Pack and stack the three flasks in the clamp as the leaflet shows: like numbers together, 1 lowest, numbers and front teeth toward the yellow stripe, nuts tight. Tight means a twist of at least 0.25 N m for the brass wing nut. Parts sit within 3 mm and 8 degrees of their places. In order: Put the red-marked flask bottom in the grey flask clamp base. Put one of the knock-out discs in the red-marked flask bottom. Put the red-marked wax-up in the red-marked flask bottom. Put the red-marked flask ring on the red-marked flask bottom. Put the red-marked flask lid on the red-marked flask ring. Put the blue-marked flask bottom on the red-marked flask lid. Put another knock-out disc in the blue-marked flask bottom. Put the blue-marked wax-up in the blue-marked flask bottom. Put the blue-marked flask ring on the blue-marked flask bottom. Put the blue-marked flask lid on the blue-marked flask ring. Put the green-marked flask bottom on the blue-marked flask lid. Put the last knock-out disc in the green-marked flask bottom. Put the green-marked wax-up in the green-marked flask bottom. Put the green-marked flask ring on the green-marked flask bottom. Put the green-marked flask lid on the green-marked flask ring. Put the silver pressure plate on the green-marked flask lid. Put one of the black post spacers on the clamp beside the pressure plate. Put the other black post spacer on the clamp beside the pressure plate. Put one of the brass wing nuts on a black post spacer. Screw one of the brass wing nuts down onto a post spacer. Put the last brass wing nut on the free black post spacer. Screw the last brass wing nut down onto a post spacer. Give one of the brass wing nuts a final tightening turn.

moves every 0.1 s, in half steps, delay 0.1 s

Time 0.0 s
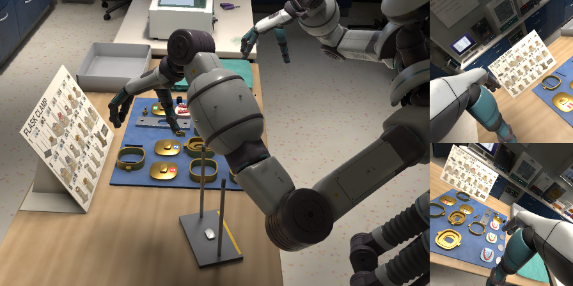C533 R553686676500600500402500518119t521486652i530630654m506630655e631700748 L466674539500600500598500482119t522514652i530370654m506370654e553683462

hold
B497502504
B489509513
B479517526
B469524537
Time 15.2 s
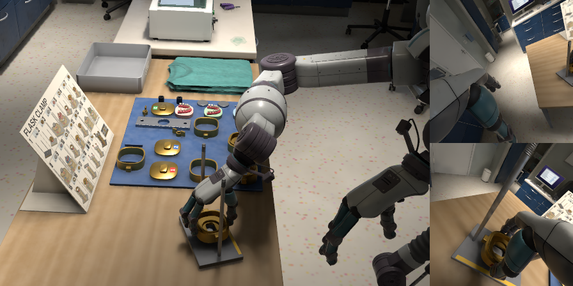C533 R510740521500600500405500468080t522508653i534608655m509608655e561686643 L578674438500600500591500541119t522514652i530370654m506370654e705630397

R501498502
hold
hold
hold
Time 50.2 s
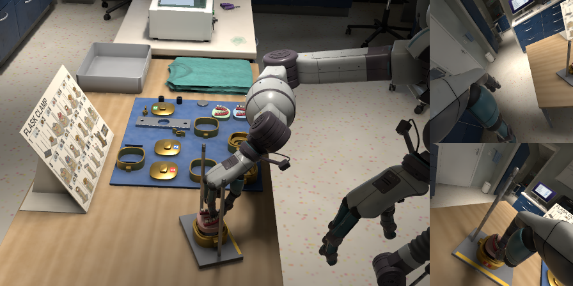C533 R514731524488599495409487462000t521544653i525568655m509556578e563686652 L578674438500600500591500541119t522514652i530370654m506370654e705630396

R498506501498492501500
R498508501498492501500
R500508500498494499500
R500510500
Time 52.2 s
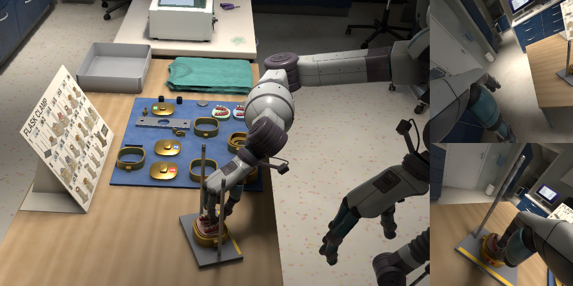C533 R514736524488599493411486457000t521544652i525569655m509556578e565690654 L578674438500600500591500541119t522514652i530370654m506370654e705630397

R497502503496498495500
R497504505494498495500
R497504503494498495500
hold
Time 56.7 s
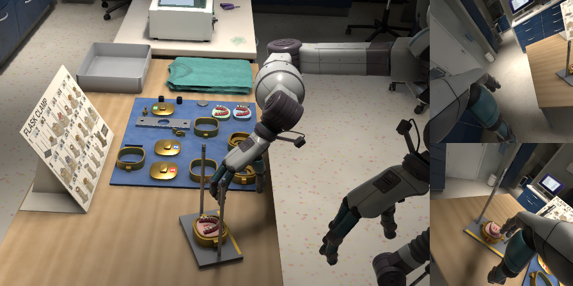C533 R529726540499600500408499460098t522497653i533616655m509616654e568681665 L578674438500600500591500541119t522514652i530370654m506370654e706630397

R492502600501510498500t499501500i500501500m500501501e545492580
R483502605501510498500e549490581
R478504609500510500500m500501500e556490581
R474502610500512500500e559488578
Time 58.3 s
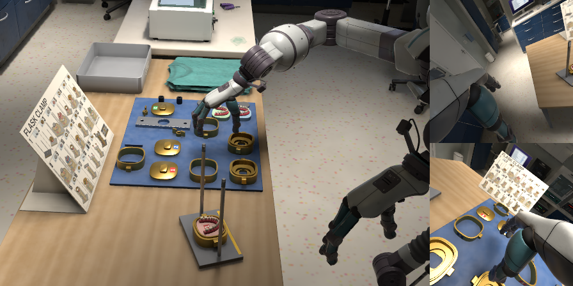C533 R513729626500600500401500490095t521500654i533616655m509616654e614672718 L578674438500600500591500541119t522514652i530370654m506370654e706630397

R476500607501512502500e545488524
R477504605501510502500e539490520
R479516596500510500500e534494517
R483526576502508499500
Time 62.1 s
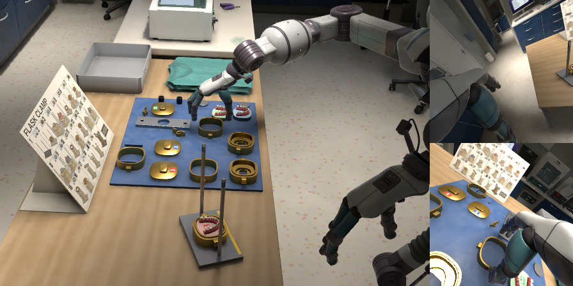C533 R509739659500600500400500501101t521497653i534618655m509619654e628672725 L578674438500600500591500541119t522514652i530370654m506370654e705630397

R498536501
R500528500
R500516500
hold
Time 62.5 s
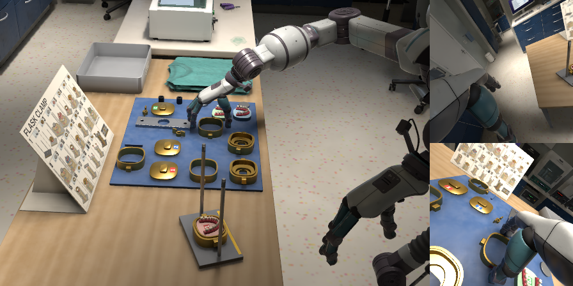C533 R508746659500600500400500500101t521497653i534618655m509619654e628674725 L578674438500600500591500541119t522514652i530370654m506370654e705630397

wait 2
Rt500504500i500497500m500496500
Rt500507500i500493500m500493500
Rt500510500i500490500m500490500
Rt500507500i500495500m500495500
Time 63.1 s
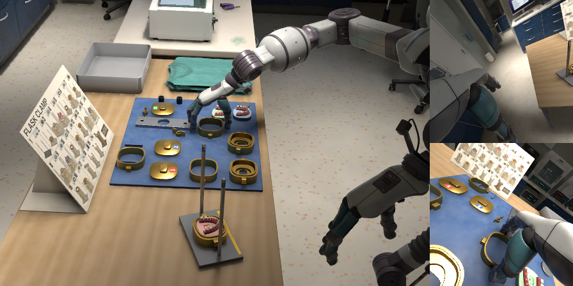C533 R508746659500600500400500500091t521502653i533614655m509614654e628674725 L578674438500600500591500541119t522514652i530370654m506370654e705630397

Rt500509500i500496500m500495500
Rt501522499i499491500m500491499
R500500500t502535497i499484500m500484498
Rt502536496i499482499m500483497
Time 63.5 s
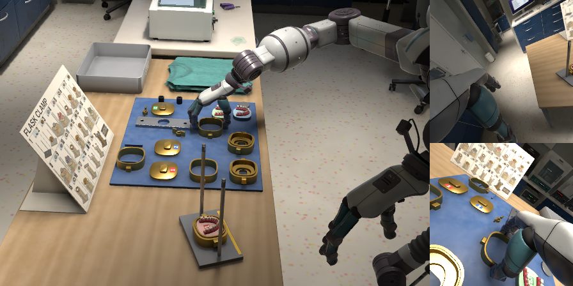C533 R508746659500600500400500500081t521508653i533609655m509609654e628674725 L578674438500600500591500541119t522514652i530370654m506370654e705630397

Ri499480499m500481497
Rt502532496i499482499
Rt502530497i499483500m499483498
Rt501528498i499485500m499485499
Rt501525498i499486500m499486499
R501490498t501523499i499487500m500487499
R501472498i499488500
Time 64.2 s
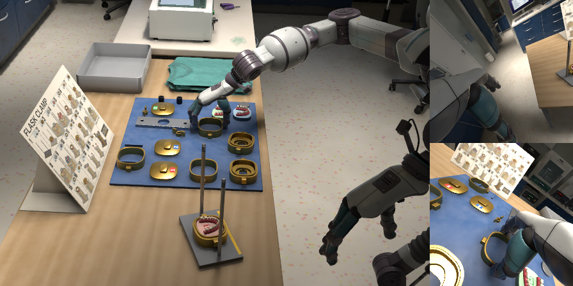C533 R508746659500600500400500500080t521508653i534609655m509609655e628674725 L578674438500600500591500541119t522514652i530370654m506370654e705630397

R504450484e496480501
R507432462500496500500t501525498
R513430433500494500500t501527498i499487500
R517442409500492500500t502528498m499486498
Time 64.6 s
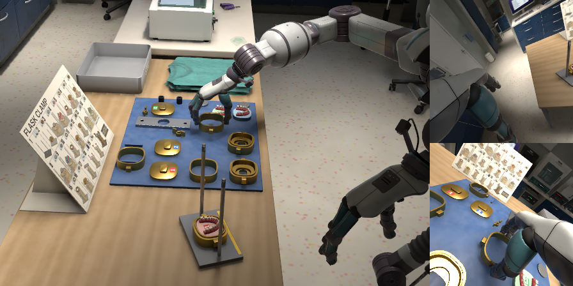C533 R510736654500600500400500499080t521508653i533608655m509608655e626671725 L578674438500600500591500541119t522514652i530370654m506370654e705630397

R519460396500492500500
R520474392499492498500m500487498e448504474
R521480389499492498500e443504469
R521484387500492500500e440506466
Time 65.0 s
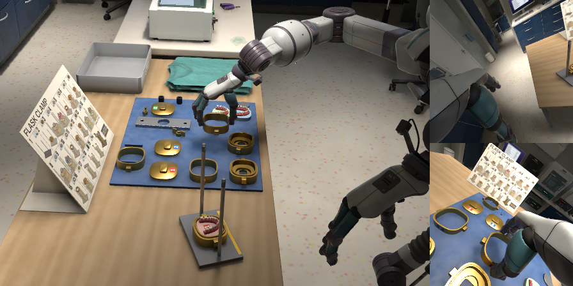C533 R514728633500600500400500494080t522508653i533608655m509608655e617671720 L578674438500600500591500541119t522514652i530370654m506370654e705630396

R522488387500492500500e439512462
R521488387499492498500e435512457
R521490387499492498500e431512450
R521492387500492500500e429510444
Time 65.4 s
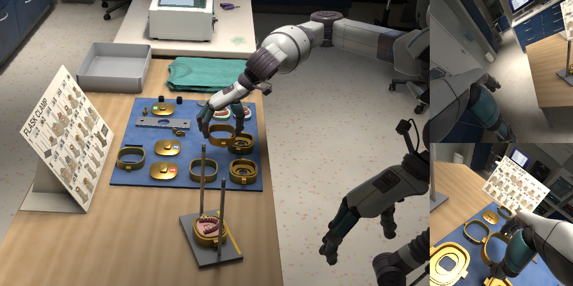C533 R518726610500600500401500488080t522508653i533608655m509608655e603674711 L578674438500600500591500541119t522514652i530370654m506370654e705630396

R518492386500492500500
R518492386500492500500
R518494386500492500500e429512429
R516494387500492500500e432508426
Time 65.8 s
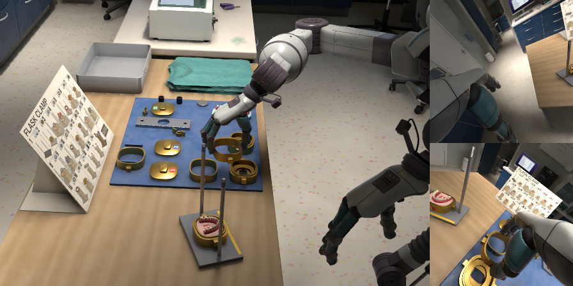C533 R522724587500600500401500483080t522508653i533608655m509608655e589677698 L578674438500600500591500541119t522514652i530370654m506370654e705630396

R516494387500492500500e432508420
R516494387500492500500e435508417
R516498387500492500500e439510414
R514496387498492501500e444506410
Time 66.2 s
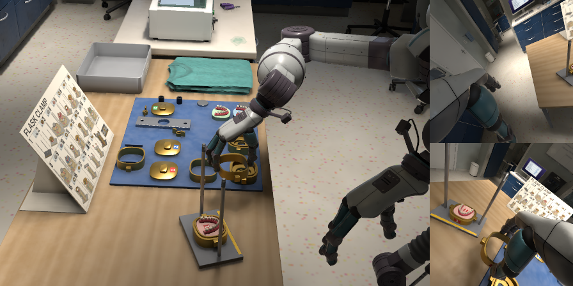C533 R525724564500600500403500477080t522508653i533608655m509608655e575679680 L578674438500600500591500541119t522514652i530370654m506370654e705630396

R511500390498492501500e450510409
R504500396500492500500e455506411
R493500406500492500500e460504416
R479498415500494500500e466500422
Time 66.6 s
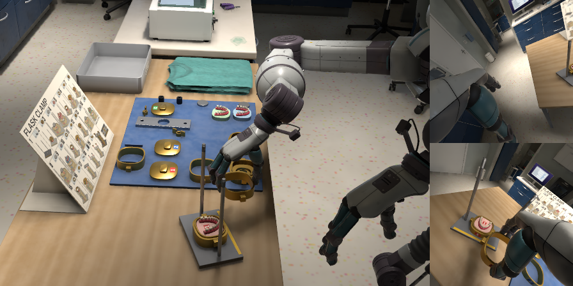C533 R527724542500600500404501472080t522508653i533608655m509608655e566680662 L578674438500600500591500541119t522514652i530370654m506370654e705630396

R461498426498496501500e472498429
R445496435498496501500e477496436
R438504447498496501500e482498447
R437512458499496502500
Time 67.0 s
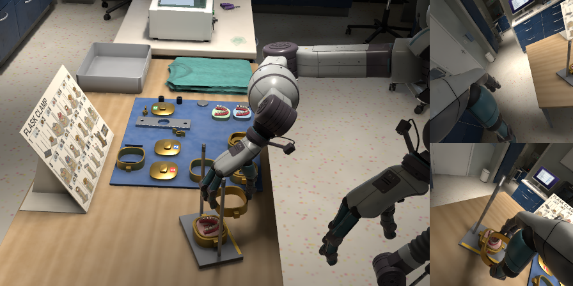C533 R518724527501600501405501469080t522508653i533608655m509608655e561679648 L578674438500600500591500541119t522514652i530370654m506370654e705630396

R448522474
R469528486
R486524496
R496512501498500501500
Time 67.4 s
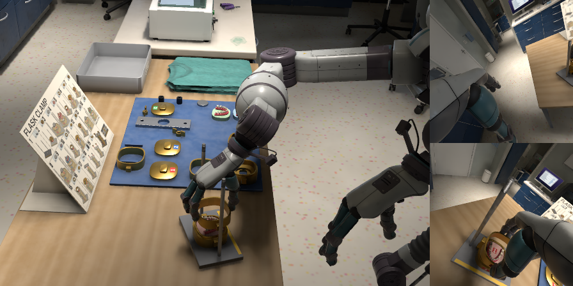C533 R510729521501600500405501467080t522508653i533608655m509608655e560682643 L578674438500600500591500541119t522514652i530370654m506370654e705630396

hold
hold
hold
Rt500528498i500486500m499486498
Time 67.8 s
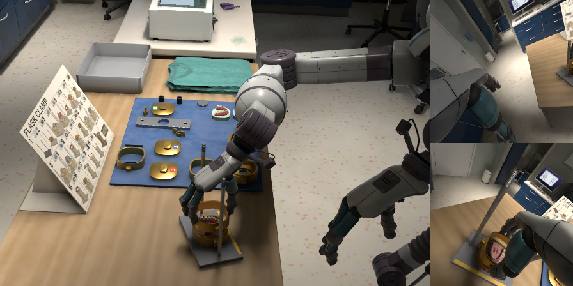C533 R509730521500600500405500467080t522508653i533608655m509608655e560682643 L578674438500600500591500541119t522514652i530370654m506370654e705630397

hold
hold
R498500501
R496504501502498501500
R496508499
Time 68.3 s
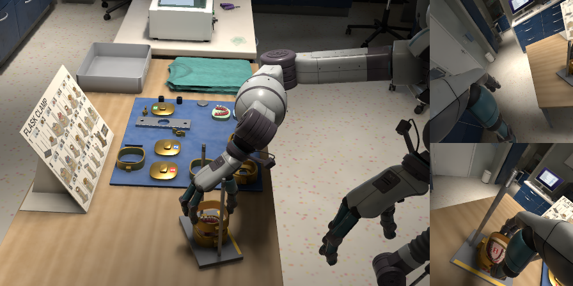C533 R509730521500600500405500468080t521508653i534608655m509608655e560683643 L578674438500600500591500541119t522514652i530370654m506370654e705630397

R498508499
R500510500
R502510499
R502510499
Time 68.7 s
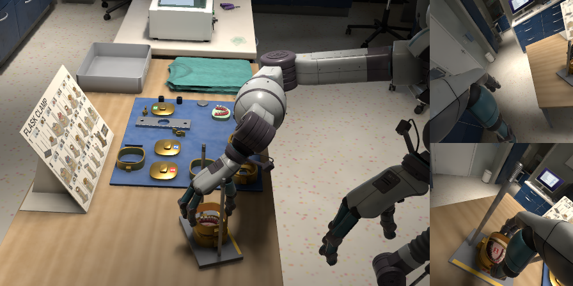C533 R509733521500600501406500467080t521508653i534608655m509608655e560684643 L578674438500600500591500541119t522514652i530370654m506370654e705630397

R500510500t502528498
R500510500
R500510500
R500510500e500500500
